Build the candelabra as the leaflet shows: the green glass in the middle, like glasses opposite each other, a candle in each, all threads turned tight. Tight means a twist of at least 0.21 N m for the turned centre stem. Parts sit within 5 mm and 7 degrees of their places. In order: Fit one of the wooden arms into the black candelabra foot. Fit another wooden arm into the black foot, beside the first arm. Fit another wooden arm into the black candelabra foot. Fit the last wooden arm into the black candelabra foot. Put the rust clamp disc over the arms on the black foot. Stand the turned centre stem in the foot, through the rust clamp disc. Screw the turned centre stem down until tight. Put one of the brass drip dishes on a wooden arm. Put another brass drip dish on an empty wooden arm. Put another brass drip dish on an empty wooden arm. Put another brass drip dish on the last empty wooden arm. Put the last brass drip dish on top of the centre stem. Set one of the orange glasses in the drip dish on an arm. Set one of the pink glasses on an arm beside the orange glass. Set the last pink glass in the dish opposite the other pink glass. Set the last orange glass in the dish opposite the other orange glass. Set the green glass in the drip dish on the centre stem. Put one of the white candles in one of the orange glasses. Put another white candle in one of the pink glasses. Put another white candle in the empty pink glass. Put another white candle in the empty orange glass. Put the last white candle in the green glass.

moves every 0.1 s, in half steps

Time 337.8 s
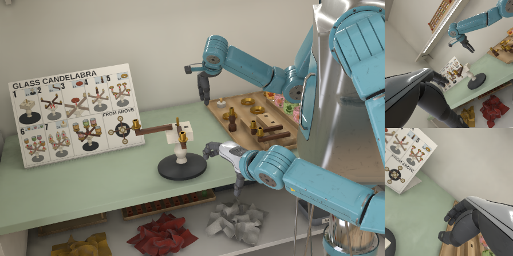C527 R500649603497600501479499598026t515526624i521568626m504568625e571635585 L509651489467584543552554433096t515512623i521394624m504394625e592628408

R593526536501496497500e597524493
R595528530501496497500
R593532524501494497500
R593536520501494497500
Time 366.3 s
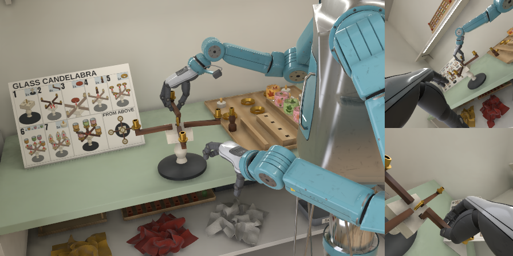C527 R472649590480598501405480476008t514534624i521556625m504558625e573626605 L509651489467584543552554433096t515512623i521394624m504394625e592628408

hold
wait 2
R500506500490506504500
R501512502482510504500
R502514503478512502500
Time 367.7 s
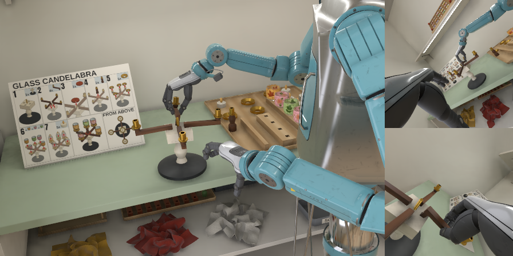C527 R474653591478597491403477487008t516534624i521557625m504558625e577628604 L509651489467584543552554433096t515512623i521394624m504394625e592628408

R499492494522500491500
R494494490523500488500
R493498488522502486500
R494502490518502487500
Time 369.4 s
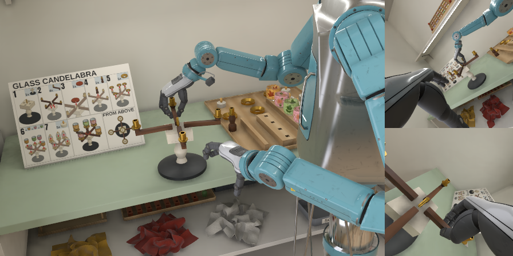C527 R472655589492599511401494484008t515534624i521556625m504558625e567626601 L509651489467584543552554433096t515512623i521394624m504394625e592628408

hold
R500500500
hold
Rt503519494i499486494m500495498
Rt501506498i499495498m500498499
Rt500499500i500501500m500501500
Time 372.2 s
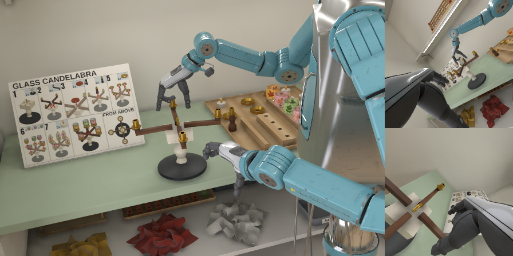C527 R472648589492599511401494484061t515496625i518600626m505545588e565625602 L509651489467584543552554433096t515512623i521394624m504394625e592628408

Ri498506498
Rm501499495
Rm500499497
Ri499500500
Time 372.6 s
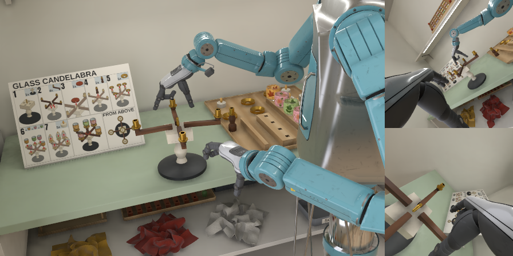C527 R472648589492599511401494484071t515488623i516606624m506544576e565625602 L509651489467584543552554433096t515512623i521394624m504394625e592628408

hold
hold
R507482507t500510501i500495501
R517466520t500515501i500489501
R537460540t500514501i500488501
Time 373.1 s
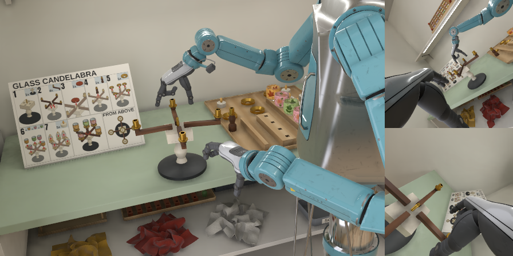C527 R473644591492599511401494484059t516497624i515599625m506544574e566624604 L509651489467584543552554433096t515512623i521394624m504394625e592628408

R558464558t500512500i500487500
R574472565t500506500i500493500
R581482565t500504500i500494500e576490542
R584490563t500505500i500496501e584490537
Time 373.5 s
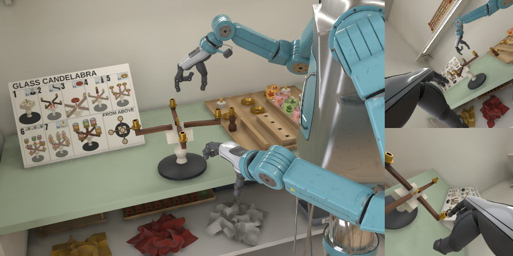C527 R486638603492599511401494484043t516508624i515588625m506544574e580621614 L509651489467584543552554433096t515512623i521394624m504394625e592628408

R588494561t500510499i500491500m500500498e590486531
R592498556t500501500i500497500m501500500e596484522
R593502550t500497500i500502500m500500501e598486509
R594504545499502498500m500500501e597490496
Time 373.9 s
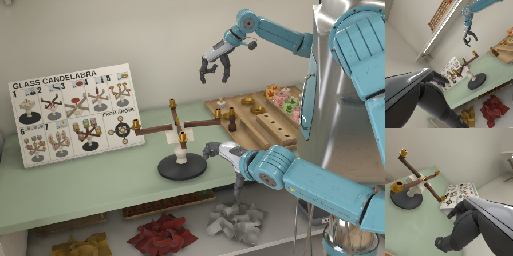C527 R508637616492599511401493484036t516512624i515583625m506544574e601619619 L509651489467584543552554433096t515512623i521394624m504394625e592628408

R597506541498504497500i500502500e594494481
R599510537498508497500e590500467
R601512533496510498500
R602514528496512498500
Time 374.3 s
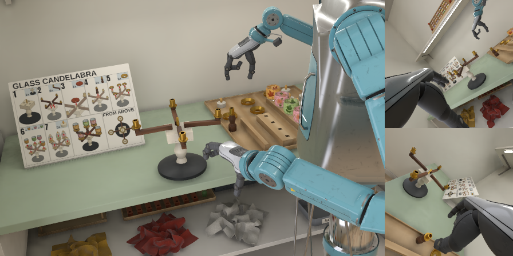C527 R527638624493599510401494488039t515509624i515585626m506544574e621618612 L509651489467584543552554433096t515512623i521394624m504394625e592628408

R602516523496512498500
R602520519496512498500
R603522513495512496500
R603524506495512496500
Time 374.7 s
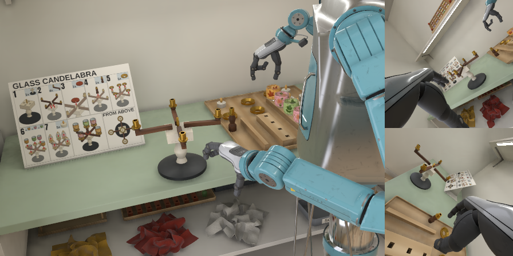C527 R549642628494600507400495497039t515509624i515585626m506544574e639617598 L509651489467584543552554433096t515512623i521394624m504394625e592628408

R602528505496512498500
R602530500496512498500e551486416
R600534494496510498500e541484415
R597538489496510498500e535482417
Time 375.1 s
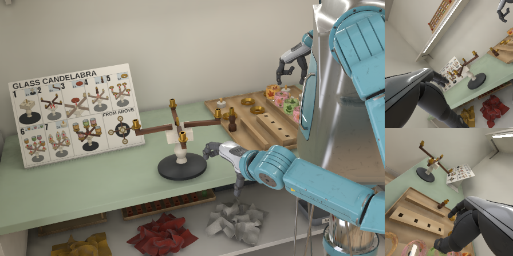C527 R572648629496600504400496506039t515509624i515585626m506544574e650614579 L509651489467584543552554433096t515512623i521394624m504394625e592628408

R596542487495512496500e528480421
R591550483495512496500
R584556480498510497500
R572564479498510497500e511482446
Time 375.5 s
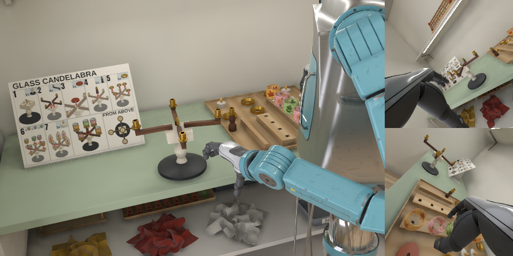C527 R594659625499600502401498515039t515509624i515585626m506544574e655610562 L509651489467584543552554433096t515512623i521394624m504394625e592627408

R558568480496510498500e520470471
R541568486496508498500e522468493
R525564491499506498500e510484501
R511554495
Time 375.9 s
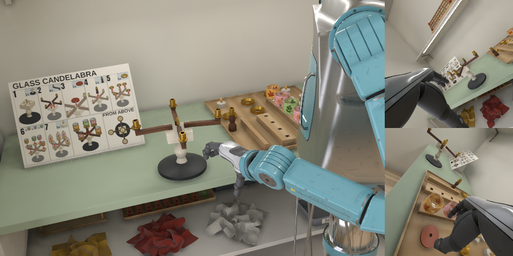C527 R604674621500600500402500521039t515509624i515585626m506544574e658605559 L509651489467584543552554433096t515512623i521394624m504394625e592628408

R503542498
R502524499
hold
hold
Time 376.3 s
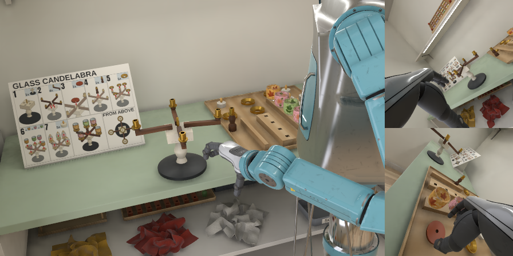C527 R605680621500600500402500521039t515509624i515585626m506544574e657607559 L509651489467584543552554433096t515512623i521394624m504394625e592628408

hold
hold
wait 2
R498512501500502500500
R499526503
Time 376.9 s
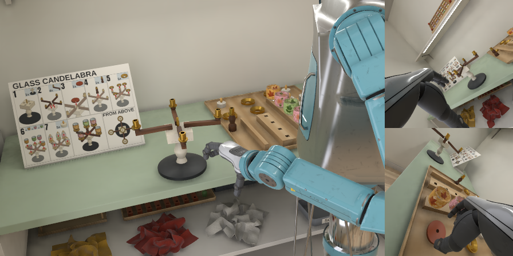C527 R605681621500600500402500522039t515509624i515585626m506544574e656607559 L509651489467584543552554433096t515512623i521394624m504394625e592628408

R499538503
R499544503
R498538501
R500526500
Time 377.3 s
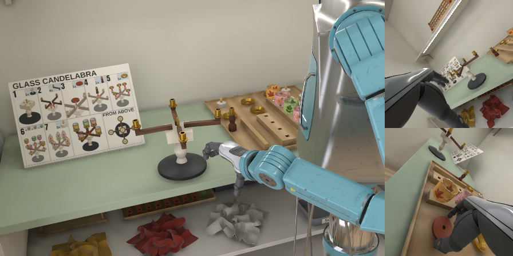C527 R605689621500600500402500522039t515509624i515585626m506544574e654611560 L509651489467584543552554433096t515512623i521394624m504394625e592628408

R500512500
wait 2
Ri500501500
R502504499t500503500i500497500
Rt500505500i500495500
hold
Rt500505500
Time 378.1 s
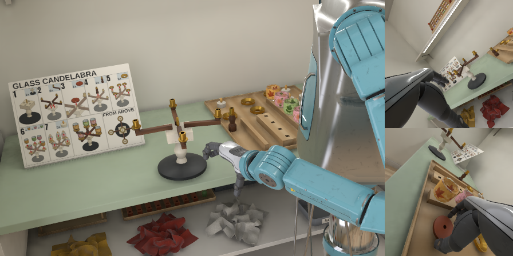C527 R604690621500600500402500522039t515510624i515584625m506544574e653612560 L509651489467584543552554433096t515512623i521394624m504394625e592628408

hold
Ri500495500
Rt500502500i500498500
Rt500506500i500494500m500500498
Rm500500497
Rm500500497
Rt500506500i501494500m500500497
Rm500500497
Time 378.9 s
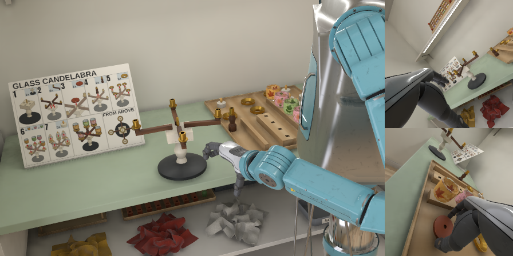C527 R604690621500600500402500522037t515511624i515583625m506544571e653612560 L509651489467584543552554433096t515512623i521394624m504394625e592628408

hold
Rm500500497
hold
R502502499
Ri500493500m500500498
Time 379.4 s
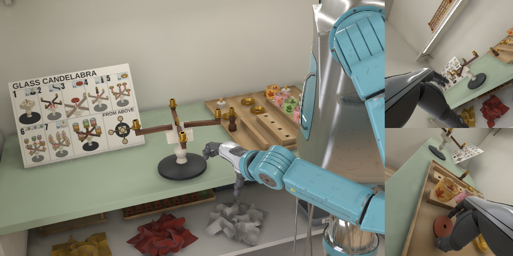C527 R604690621500600500402500522035t515512625i515582626m506544566e653612560 L509651489467584543552554433096t515512623i521394624m504394625e592628408

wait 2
R501500502i500495500
R501496502t500501500i500499500
Rt500499500i500501500m500500501
R502498499500502500500t500498500i500502500
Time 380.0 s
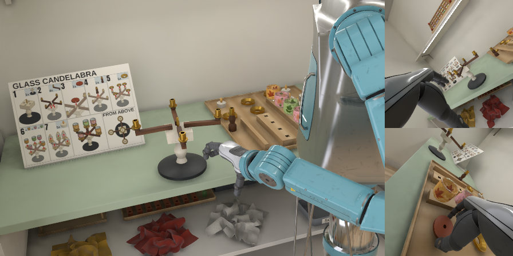C527 R605689622500600500403500522036t515511625i515582626m506544566e653612560 L509651489467584543552554433096t515512623i521394624m504394625e592628408

R500500500500514500500t500498500i500502500e505494492
R500500500500528500500t500498500i500502500e509486487
R500500500500534500500m500500503e509484485
R500500500500534500500m500500505e509486485
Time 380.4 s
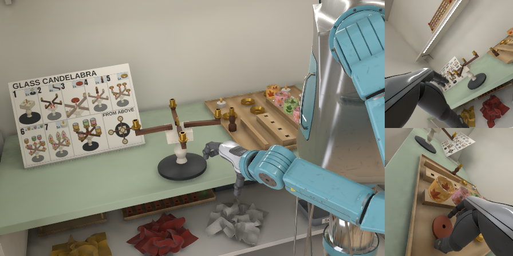C527 R605689622500600500408500538039t515510625i515584626m506544567e655609558 L509651489467584543552554433096t515512623i521394624m504394625e592628408

R499500498500534500500m500500506e507488484
R500500500500532500500t500499500m500500505e504492483 L500500500
R500502500500520500500e503494493
R499506498
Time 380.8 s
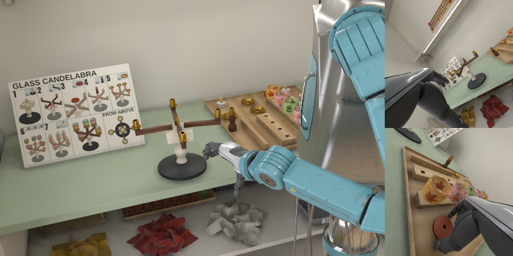C527 R604690621500600500418500557040t515509625i515584626m506544574e656607555 L509651489467584543552554433096t515512623i521394624m504394625e592628408

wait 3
Rt500502500i500498500
Rt500504500i500496500
hold
Rt500504500
Ri500495500
Rt500503500
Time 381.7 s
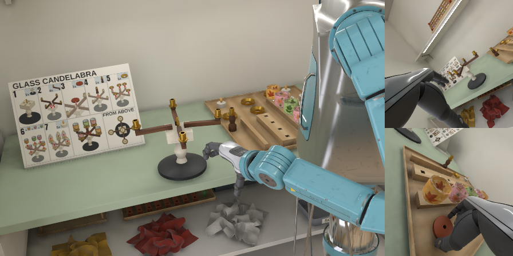C527 R604690621500600500418500557036t515512625i514583626m506544574e656607555 L509651489467584543552554433096t515512623i521394624m504394625e592628408

Rt500503500
Rt500504500i501495500
hold
Rt500504500i501495500
Rt501502500i501497500
Rt501505499i501494499m500500497
hold
Rt500506499i500493499m500500497
Rm500500497
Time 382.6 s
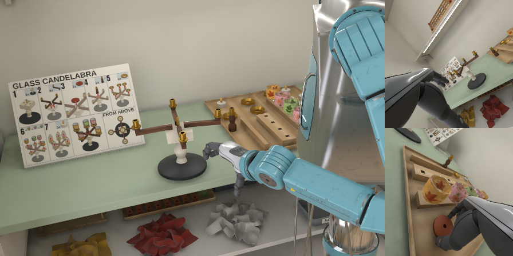C527 R604690622500600500418500557032t515515624i515580625m506544571e656607555 L509651489467584543552554433096t515512623i521394624m504394625e592628408

Rm500500497
Ri501493500m500500497
Re504494507
Rm500500497
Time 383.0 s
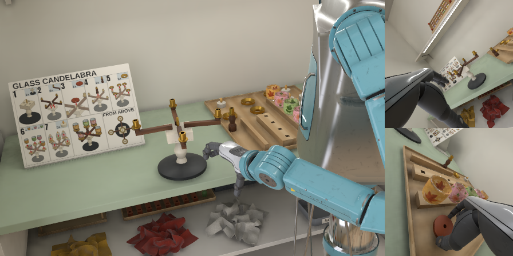C527 R604690621500600500418500557031t515515624i515580625m506544568e656607556 L509651489467584543552554433096t515512623i521394624m504394625e592628408

R502500499e509490511
R502498499e511486514
R500494500e510486512
R498478501
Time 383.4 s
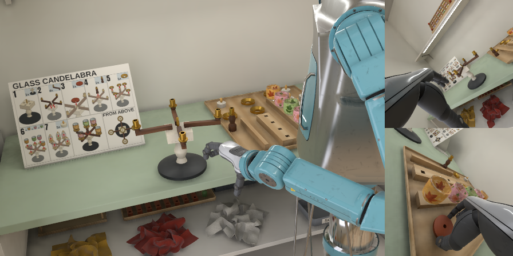C527 R605689621500600500418500557031t515515624i515580625m506544565e658604558 L509651489467584543552554433096t515512623i521394624m504394625e592628408

R497460502
R490434506e517468501
R479412508
R462406514
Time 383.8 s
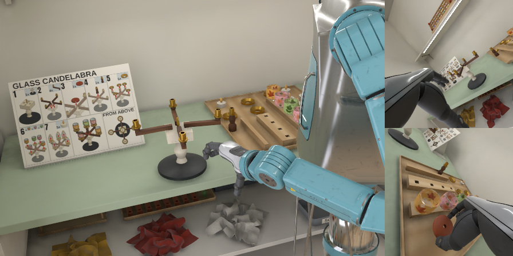C527 R603678622500600500418500557031t515515624i515580625m506544565e662598558 L509651489467584543552554433096t515512623i521394624m504394625e592627408

R446408520
R430418520500496500500
R418428520500494500500
R408438520500492500500
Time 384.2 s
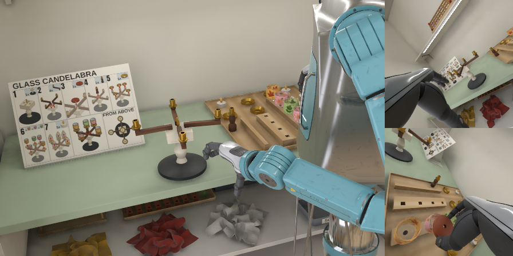C527 R588657627501600500417501555031t515515624i515580625m506544565e661600567 L509651489467584543552554433096t515512623i521394624m504394625e592627408

R404446516500492500500e460554579
R400452511501492502500e442566577
R397458505501492502500e434556586
R394464500500490500500
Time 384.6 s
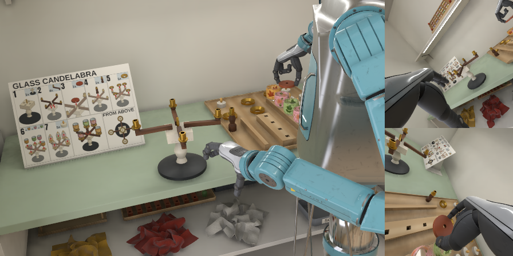C527 R569648629500600500414500551031t515515624i515580625m506544565e650612585 L509651489467584543552554433096t515512623i521394624m504394625e592628408

R393468494500490500500
R393472487498492501500e422508601
R393476480498492501500
R393480473501492502500
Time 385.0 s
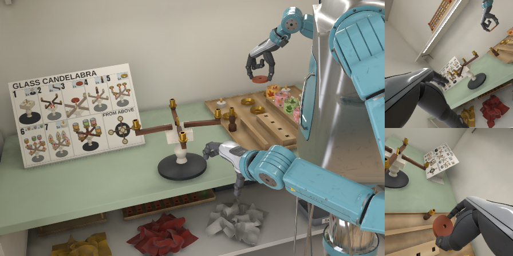C527 R543641627501600499410501544031t515515624i515580625m506544565e633615607 L509651489467584543552554433096t515512623i521394624m504394625e592628408

R393484465501492502500
R398486458500490500500
R401488451498490501500t501506500
R404490445499492503500
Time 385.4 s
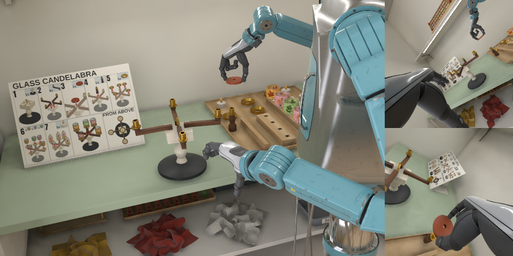C527 R523638619501600500408501539031t515515624i515580625m506544565e610615620 L509651489467584543552554433096t515512623i521394624m504394625e592628408

R405494439499492503500
R408496432498490501500
R414498427498490501500
R420500421501490502500
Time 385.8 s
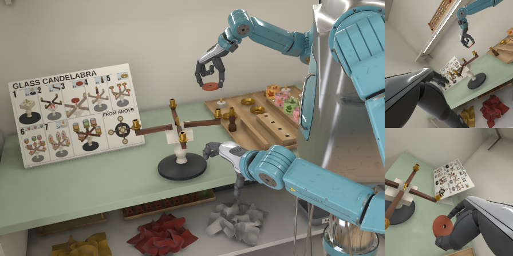C527 R501637604501600500405501532031t516515625i515579625m506544565e586617620 L509651489467584543552554433096t515512623i521394624m504394625e592628408

R424502416501490502500
R429504413498490501500
R434506409498492501500
R443512408499492503500
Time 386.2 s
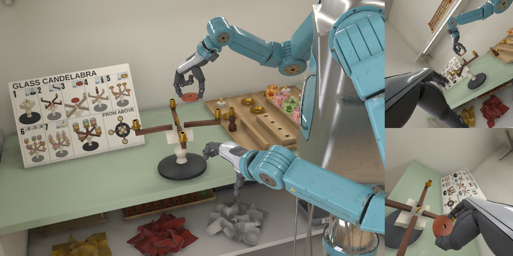C527 R485638585501600500403501526031t516515625i515579625m506544565e567621608 L509651489467584543552554433096t515512623i521394624m504394625e592628408

R450516413499492503500
R466518434500494500500
R481520458
R492514479
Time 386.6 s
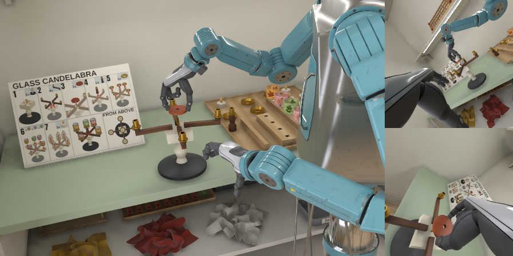C527 R477642571501600500402501522031t516515625i515579625m506544565e558623599 L509651489467584543552554433096t515512623i521394624m504394625e592628408

hold
hold
hold
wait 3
R500504500
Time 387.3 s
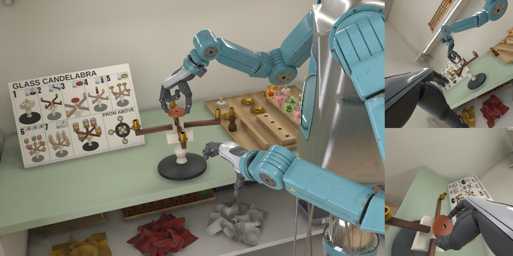C527 R476642570500600500402500522031t516515625i515579625m506544565e558623598 L509651489467584543552554433096t515512623i521394624m504394625e592628408

R501508502498500501500
R499510503
R499510503
R498512501
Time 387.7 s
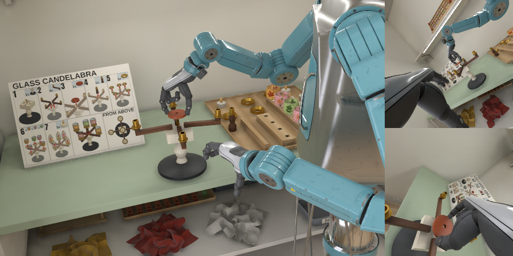C527 R476644570500600499402500522031t516515625i515579625m506544565e559624598 L509651489467584543552554433096t515512623i521394624m504394625e592628408

R500512500
R500510500
R500510500
R500510500
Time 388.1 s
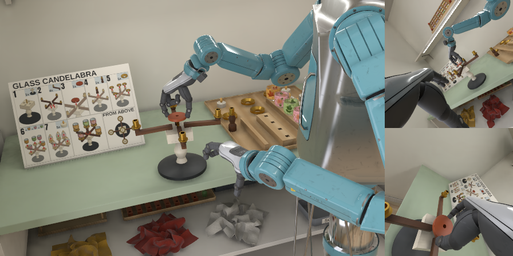C527 R476647570500600499402500522031t516515625i515579625m506544565e560625598 L509651489467584543552554433096t515512623i521394624m504394625e592628408

R500510500
R500512500
R500512500
R500510500
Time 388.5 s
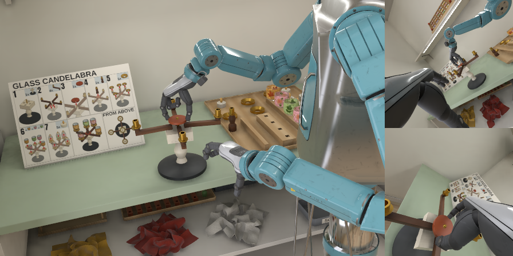C527 R476649570500600499402500522031t516515625i515579625m506544565e561625598 L509651489467584543552554433096t515512623i521394624m504394625e592628408

R500510500
R500510500
R500510500
hold
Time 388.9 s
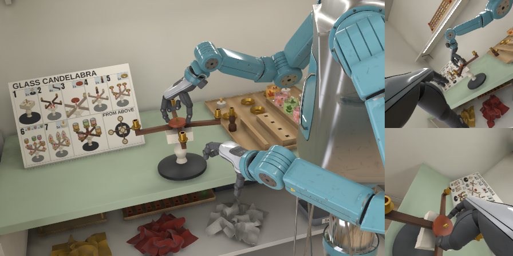C527 R476651570500600499402500522031t516515625i515579625m506544565e562626598 L509651489467584543552554433096t515512623i521394624m504394625e592628408

hold
Ri500494499
Rt500503500i500497500
Rt500499500i500501500
hold
Rt500498500i500502500
Rt500498500i500502500
Rt500497500i500503500
